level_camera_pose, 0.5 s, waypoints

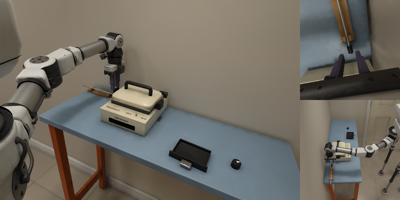R -146 397 851, 0 100 0, 42 0 91, 29. Base. Camera 471, 4 48 88, 100 -8 0
R464599463500600500542500591029 B500500500

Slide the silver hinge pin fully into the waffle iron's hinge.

R464611463500600500542500591029
